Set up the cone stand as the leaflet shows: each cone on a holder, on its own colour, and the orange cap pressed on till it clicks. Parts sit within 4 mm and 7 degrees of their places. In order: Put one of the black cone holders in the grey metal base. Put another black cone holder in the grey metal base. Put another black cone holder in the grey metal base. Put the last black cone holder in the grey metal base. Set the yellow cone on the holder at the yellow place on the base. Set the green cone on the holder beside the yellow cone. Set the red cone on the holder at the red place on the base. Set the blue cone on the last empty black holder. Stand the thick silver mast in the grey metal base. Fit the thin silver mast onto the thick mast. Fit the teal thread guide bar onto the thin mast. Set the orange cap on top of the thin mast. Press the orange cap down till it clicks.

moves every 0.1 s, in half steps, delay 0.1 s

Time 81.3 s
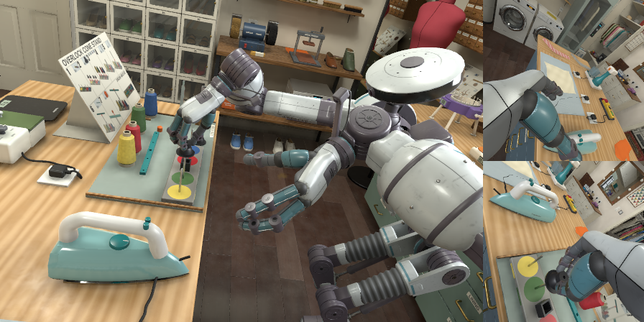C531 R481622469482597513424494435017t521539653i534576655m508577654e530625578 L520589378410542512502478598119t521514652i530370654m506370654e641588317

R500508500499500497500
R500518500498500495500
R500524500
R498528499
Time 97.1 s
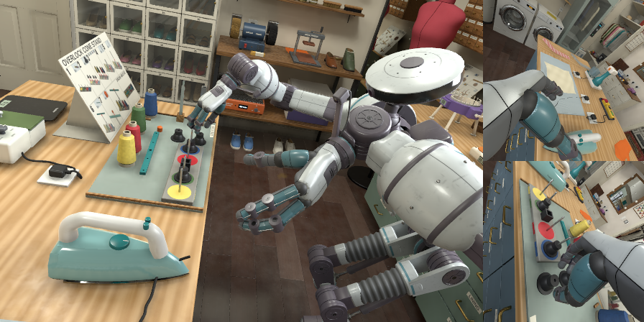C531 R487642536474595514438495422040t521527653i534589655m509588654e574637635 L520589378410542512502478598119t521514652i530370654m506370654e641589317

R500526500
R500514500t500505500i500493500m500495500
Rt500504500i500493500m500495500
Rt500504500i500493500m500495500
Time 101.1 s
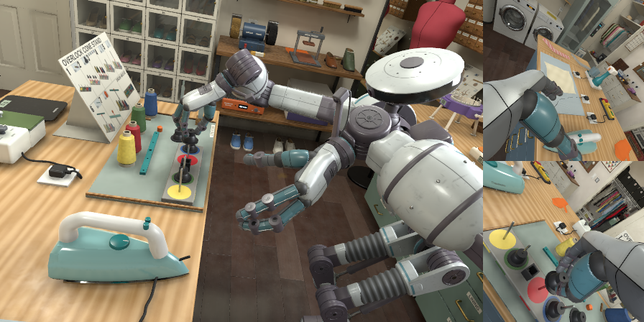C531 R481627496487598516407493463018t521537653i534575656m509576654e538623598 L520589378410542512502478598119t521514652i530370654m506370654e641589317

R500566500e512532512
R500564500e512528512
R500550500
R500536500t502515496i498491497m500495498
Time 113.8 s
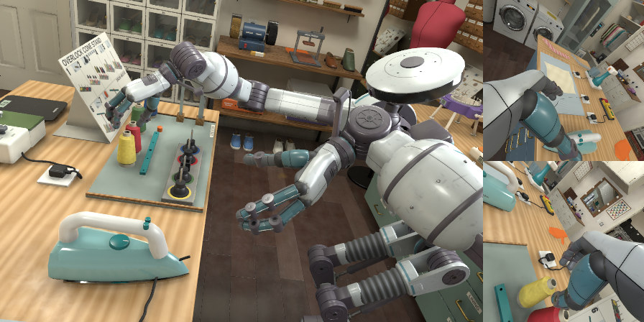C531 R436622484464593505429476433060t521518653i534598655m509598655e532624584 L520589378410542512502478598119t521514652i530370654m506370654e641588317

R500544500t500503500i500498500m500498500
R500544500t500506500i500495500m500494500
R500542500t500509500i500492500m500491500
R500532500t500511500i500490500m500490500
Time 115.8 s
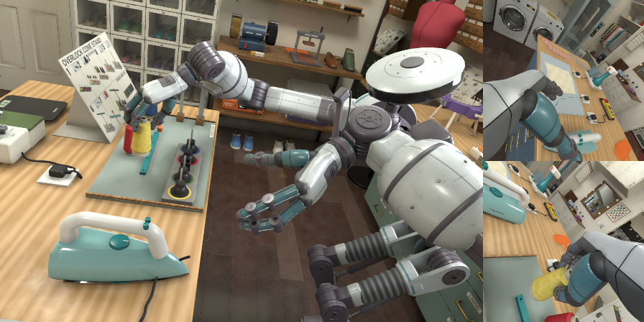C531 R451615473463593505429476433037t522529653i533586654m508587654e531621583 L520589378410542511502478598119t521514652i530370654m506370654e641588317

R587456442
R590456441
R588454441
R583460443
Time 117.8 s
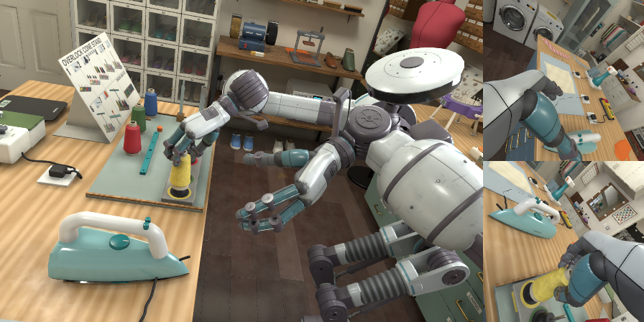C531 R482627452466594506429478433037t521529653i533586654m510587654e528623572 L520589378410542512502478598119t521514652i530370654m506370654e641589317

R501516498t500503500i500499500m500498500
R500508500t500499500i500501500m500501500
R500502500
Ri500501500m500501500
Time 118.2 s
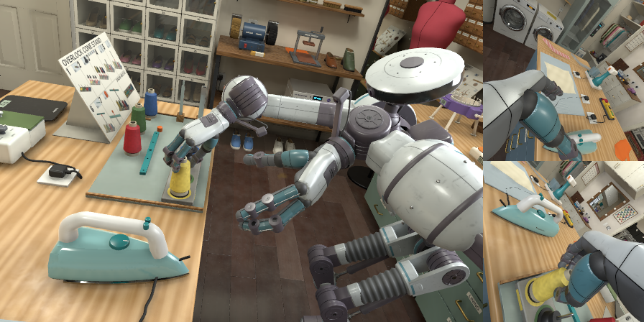C531 R482630452466594506429478433040t521527653i534587654m510589655e528627573 L520589378410542512502478598119t521514652i530370654m506370654e641588317

Rt500499500i500501500m500501500
Rt500497500i500504500m500503500
Rt500493500i500507500m500507500
Rt501491500i500509500m500509500
R500496500i500507500
R499476502t501497500
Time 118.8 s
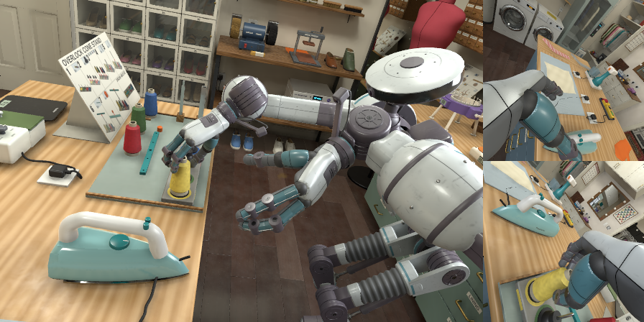C531 R482630452466594506429478433054t521521653i534594654m510595655e528627573 L520589378410542512502478598119t521514652i530370654m506370654e641588317

R494454508
R483434528
R471432551500502500500e505458528
R456456574500504500500e513474550
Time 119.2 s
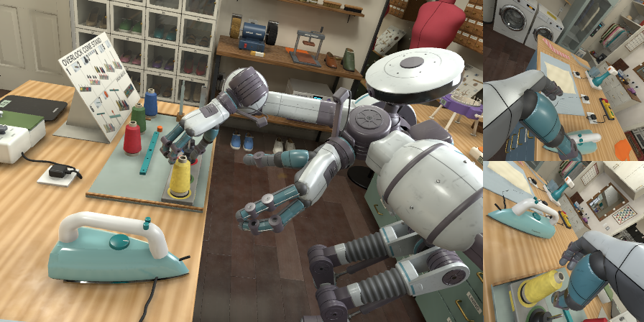C531 R480622454466594506429478433060t522518653i534598654m510599655e528622573 L520590378410542512502478598119t521514652i530370654m506370654e641588317

R445482589500506500500e520494564
R441502594500506500500e523510565
R441506594500506500500e526510564
R441508594500506500500e527510562
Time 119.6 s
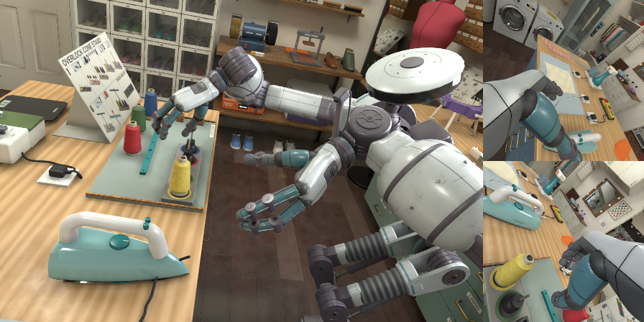C531 R470616472466594507427478436060t522518653i534598654m510599655e532620585 L520589378410542512502478598119t521514652i530370654m506370654e641589317

R442506595499506502500
R442508595500506500500
R441506594500506500500
R441506594500506500500
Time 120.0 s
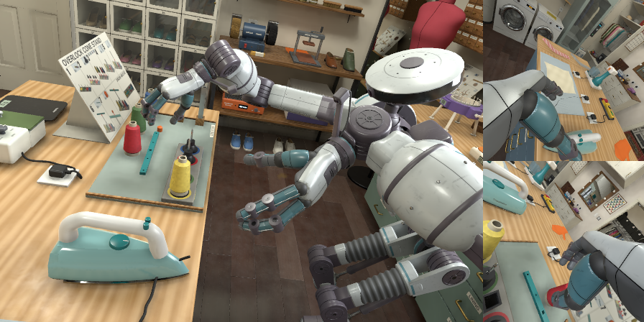C531 R458617492466594509424478439060t522518653i534598654m510599655e538622597 L520589378410542512502478598119t521514652i530370654m506370654e641589317

R443508593500506500500e526502545
R443508593499506502500e524498539
R442506595499506502500e522502534
R443508593500506500500e520504529
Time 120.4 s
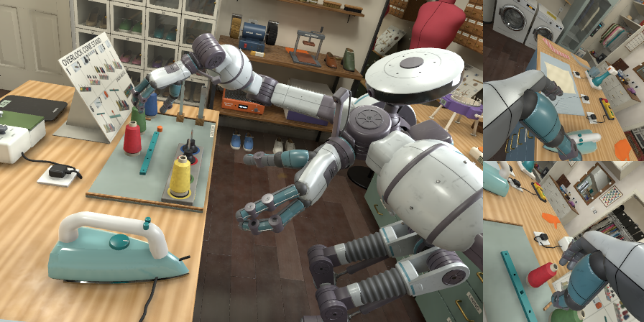C531 R446619512467594510421478442060t522518653i534598654m510599655e543623606 L520589378410542512502478598119t521514652i530370654m506370654e641589317

R446508587500506500500e517502525
R452506577499506502500e513500519
R462504562499504502500e510500513
R474502543
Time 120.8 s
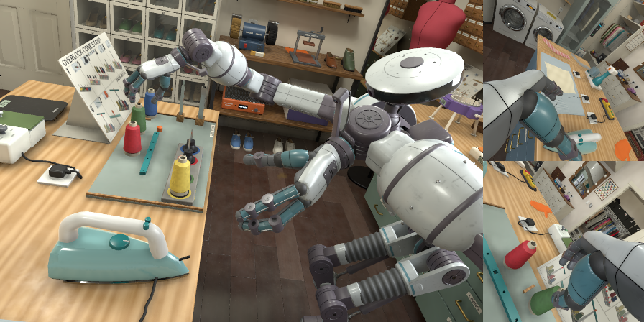C531 R435620530467594510419478446060t522518653i534598654m510599655e547623611 L520590378410542512502478598119t521514652i530370654m506370654e641589317

R483502528502502501500
hold
R497500503
hold
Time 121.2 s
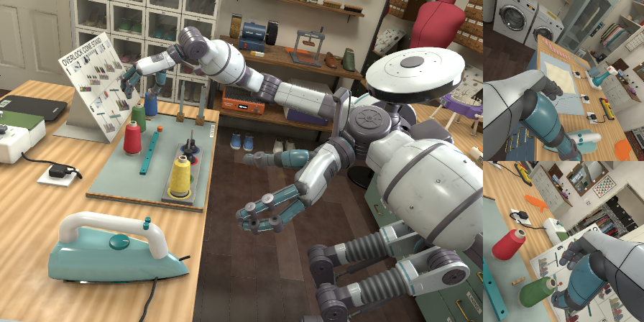C531 R431621537467594511418478447060t522518653i534598654m510599655e548623612 L520589378410542512502478598119t521514652i530370654m506370654e641588317

hold
R501514498
R501528498
R500542500
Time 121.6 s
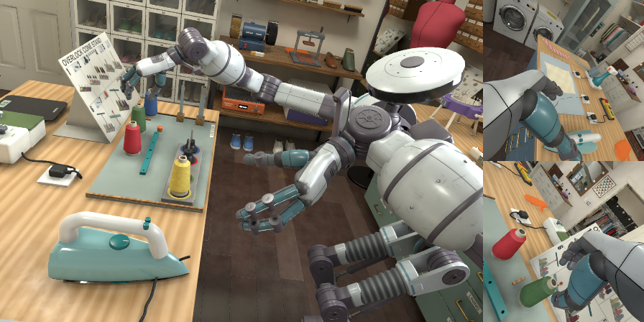C531 R431622537467594511418478447060t522518653i534598654m510599655e548624612 L520589378410542512502478598119t521514652i530370654m506370654e641588317

R500546500t500503500i500498500m499498500
R500546500t500506500i500495500m499494500
R500540500t500509500i500492500m500491500
R500532500t500511500i500490500m500490500
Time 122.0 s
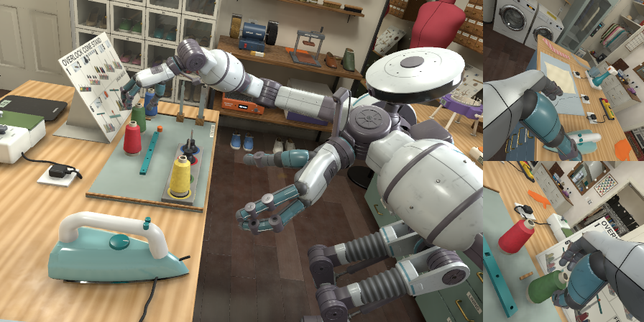C531 R431632537467594511418478447053t522522653i534595654m509595655e549629613 L520589378410542512502478598119t521514652i530370654m506370654e641588317

R501520498t500510500i500489500m500489500
R500512500t500509500i500490500m500494500
R500506500t501500500i499500500m500499499
Rt501506498i499499499m500497498
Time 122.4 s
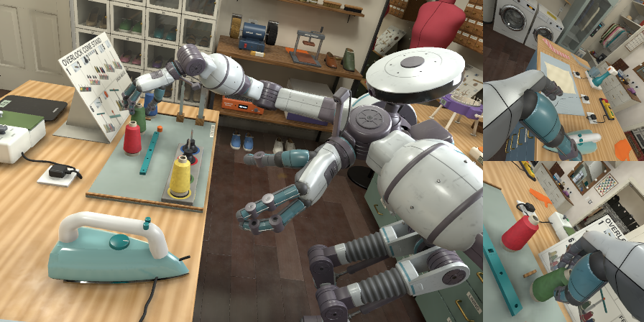C531 R431635537466594511419477447038t521528654i534586655m509587655e550631614 L520589378410542512502478598119t521514652i530370654m506370654e641588317

Rt502511497i499496498m500494497
Rt502512497i499494498
Rt502512498i499492499m500492498
R500500500t502512498
R501484498e497486501
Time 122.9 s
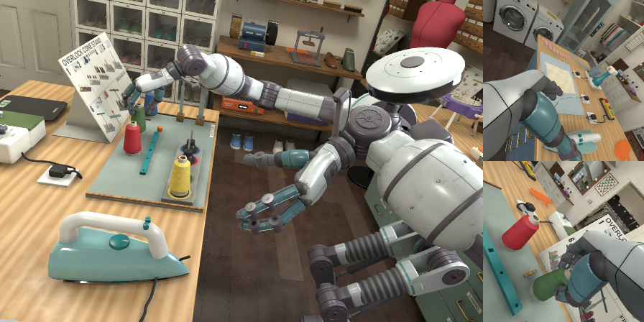C531 R431635537467594511419478447037t521530653i534587654m509587654e550631614 L520589378410542512502478598119t521514652i530370654m506370654e641588317

R505462494e494476499
R516438479e490470493
R531426459e486468487
R547438440e485472485
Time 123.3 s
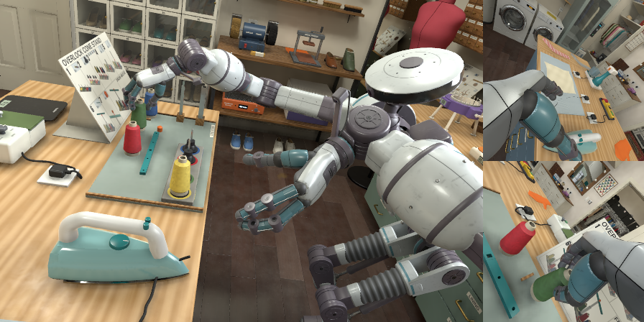C531 R432628535467594511418478447037t522529653i534586655m509586654e549627613 L519589378410542511502478598119t521514652i530370654m506370654e641588317

R558458425
R562470420
R562470420
R563470418
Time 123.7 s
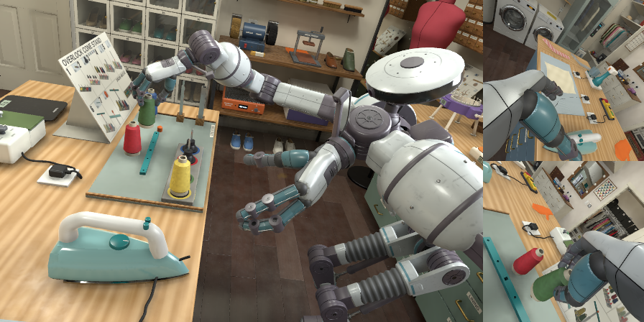C531 R443618520467594511419477447037t522529653i534586655m509586654e545623609 L520589378410542511502478598119t521514652i530370654m506370654e641588317

R563472418e476480465
R563472418e475476463
R562470420e476476461
R565470419e473478453
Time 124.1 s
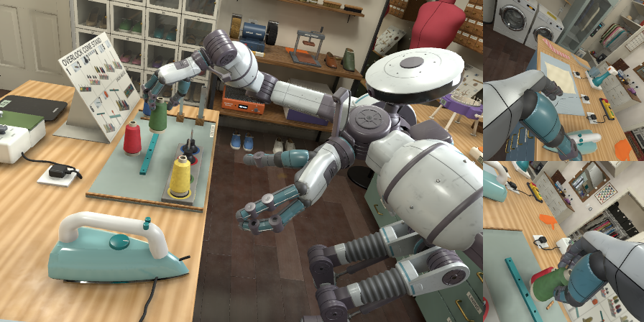C531 R456612503467594511418477447037t522529653i534586655m509586654e540619602 L520589378410542511502478598119t521514652i530370654m506370654e641588317

R565470419e473476448
R563474418e473474447
R561470418e473470442
R562472420e474470440
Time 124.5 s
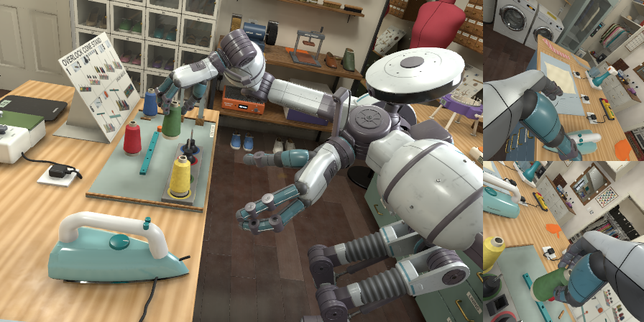C531 R469606486467594511418477447037t522529653i534586655m509586654e535614592 L520589378410542511502478598119t521514652i530370654m506370654e641588317

R558478425
R542502444
R525530468
R509538489
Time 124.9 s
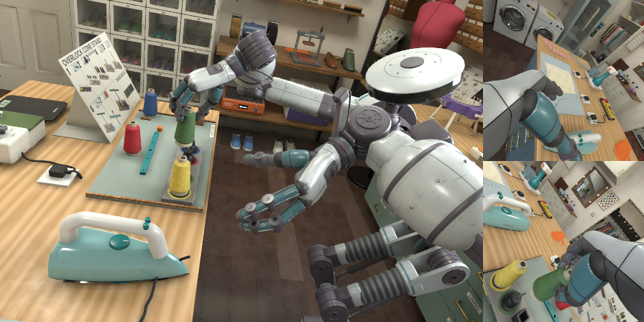C531 R481602471467594511419477447037t522529653i534586655m509586654e530610580 L520589378410542511502478598119t521514652i530370654m506370654e641588317

R503530499
R500514500t500514497m500495499
hold
hold
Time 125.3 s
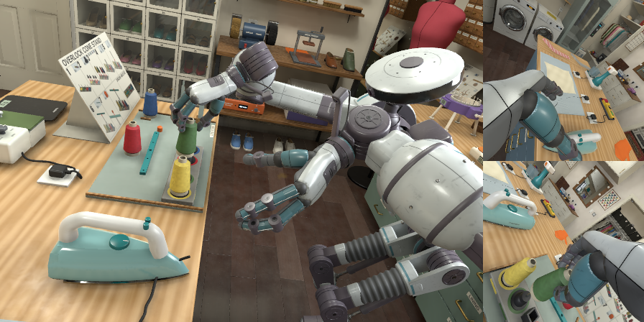C531 R482609469467594511418478447037t522529653i534586655m509586654e530613580 L519589378410542512502478598119t521514652i530370654m506370654e641588317

hold
R497516501499500497500
R497532501498500495500
R497552501497500497500e506530516
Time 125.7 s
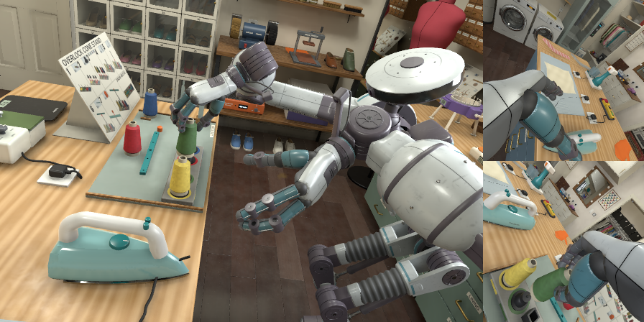C531 R482610469467594511418478447037t521529653i534586655m509586655e530614580 L520589378410542512502478598119t521514652i530370654m506370654e641588317

R500562500
R500566500
R500562500
R500548500
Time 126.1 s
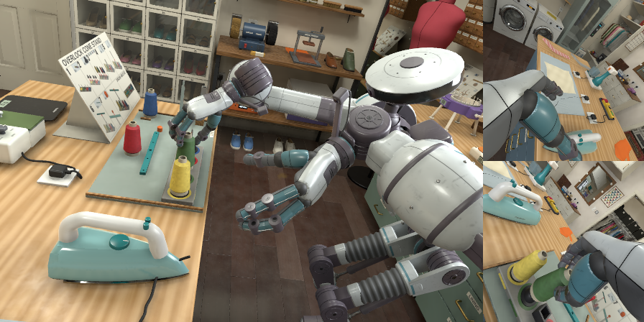C531 R482622469469595510418479447037t521529653i534586655m509586655e531621583 L520589378410542512502478598119t521514652i530370654m506370654e641589317

R500534500t501510498i500495499m500495499
R500518500t500503500i500498500m500498500
R500508500t500499500i500501500m500501500
hold
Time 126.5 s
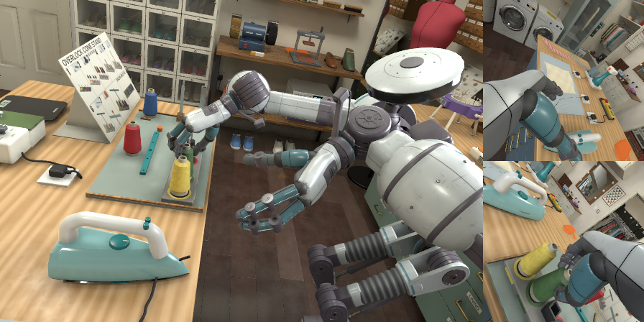C531 R482630469469595510418479447038t521528653i534586655m509586655e532627584 L520589378410542512502478598119t521514652i530370654m506370654e641589317

Ri500501500m500501500
Rt500499500i500501500m500501500
Rt500497500i499503500m500503500
Rt500493500i499508500m500508500
Rt500490500i500510500m500510500
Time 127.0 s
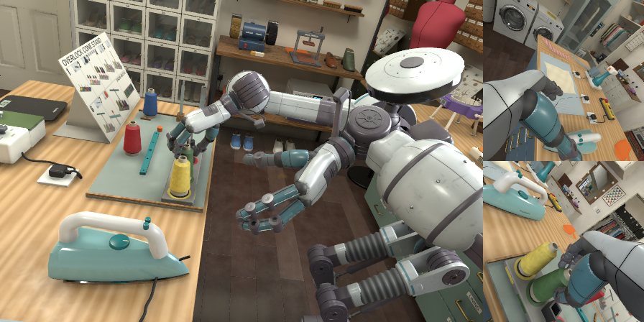C531 R482630469469595510418479447044t521525653i534589655m509590655e532627584 L520589378410542512502478598119t521514652i530370654m506370654e641589317

Rt500493500
R500490500t500497500
R499472502
R490450509e496466498
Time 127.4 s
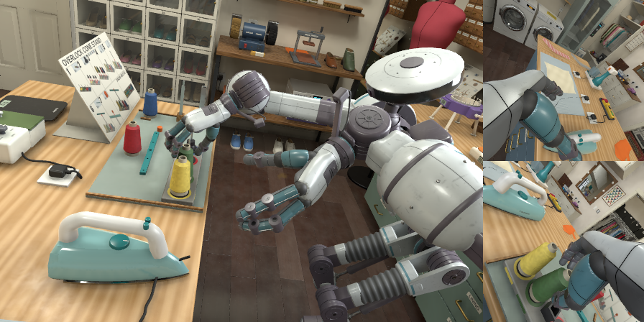C531 R482629469469595510418479447060t521518653i534598655m509599655e532626584 L520589378410542512502478598119t521514652i530370654m506370654e641589317

R473436516e497456503
R453442532
R434468545
R418490556
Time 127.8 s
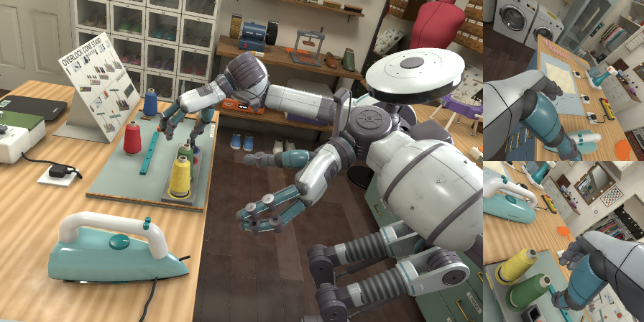C531 R475617474469594510418479447060t521518653i534598655m509599655e532619585 L520589378410542512502478598119t521514652i530370654m506370654e641589317

R413506558501500503500
R416510557e512506527
R416510555e513506525
R418510556e511506520
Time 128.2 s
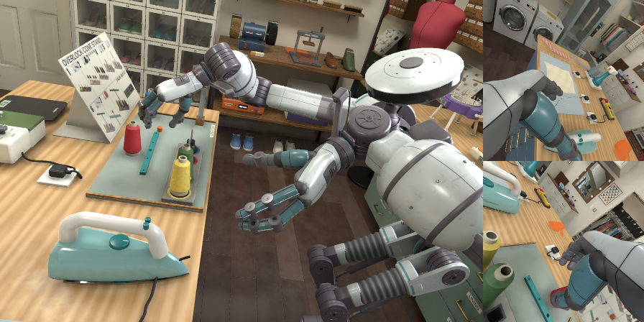C531 R457618486469594511418479447060t521518653i534598655m509599655e534620590 L520589378410542512502478598119t521514652i530370654m506370654e641589317

R422512553501500503500e507504514
R428512549e504502511
R439508538
R456506529
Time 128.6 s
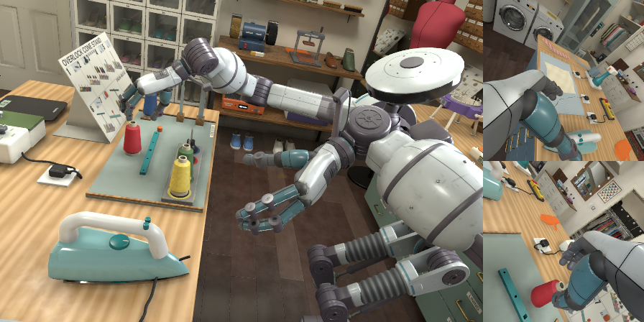C531 R441620497468594511418479447060t521518653i534598655m509599655e536621593 L520590378410542512502478598119t521514652i530370654m506370654e641589317

R471504520
R484502512
hold
R498500499499500502500
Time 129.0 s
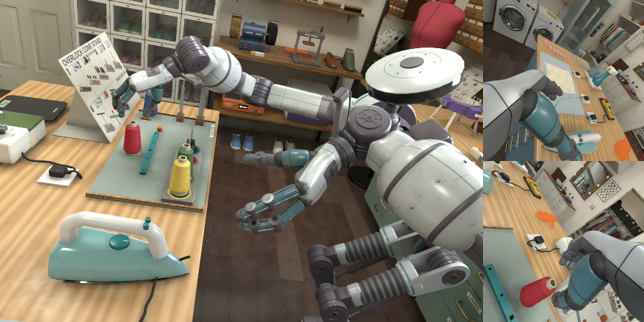C531 R435621501468594511418478447060t521518653i534598655m509599655e536621593 L520589378410542512502478598119t521514652i530370654m506370654e641589317

R501500498
hold
R500508500
R500522500
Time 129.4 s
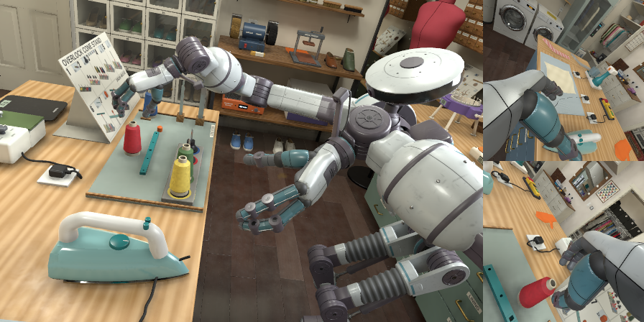C531 R435621501467594511419477447060t521518653i534598655m509599655e536621594 L520589378410542512502478598119t521514652i530370654m506370654e641589317

R500536500
R500544500
R500544500t500505500i500496500m500496500
R500544500t500508500i500492500m500492500
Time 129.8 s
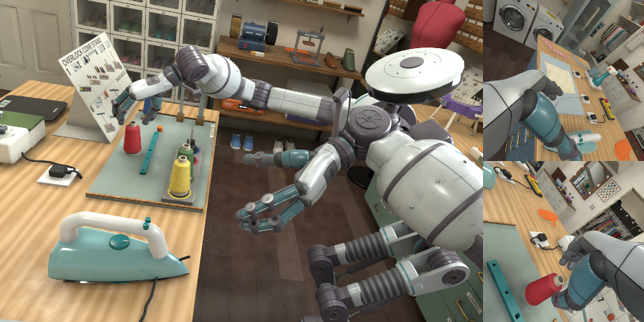C531 R435628501467594511418477447060t521518653i534598655m509599655e537625594 L520589378410542512502478598119t521514652i530370654m506370654e641589317

R500536500t500511500i500490500m500489500e506512507
R500528500t500511500i500489500m500489500
R500514500t500510500i500494500
R500508500t500497500i500498500m500498500
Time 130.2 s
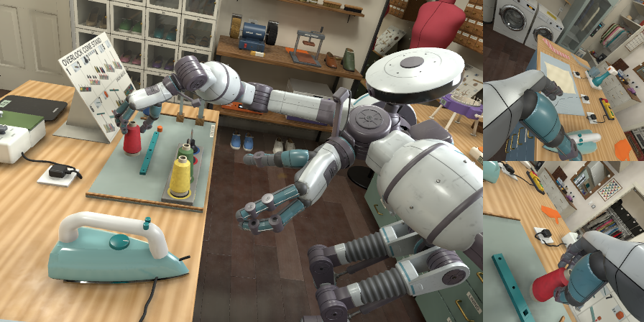C531 R435635501467594511419477447038t521528653i534587655m509587655e538629596 L520589378410542512502478598119t521514652i530370654m506370654e641588317

Rt501502499i499496499m500496498
Rt502508498i499493498m500494497
Rt502514497i499492498m500493497
Rm500494498
hold
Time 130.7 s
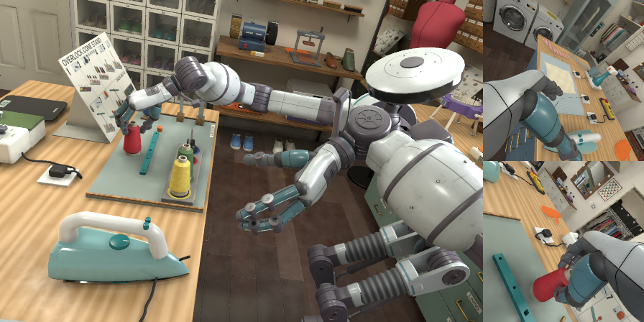C531 R435635501467594511419477447037t520528653i534586655m509586654e538629596 L520589378410542512502478598119t521514652i530370654m506370654e641588317

R500494500
R502474501t502513498
R513450499
R532430497
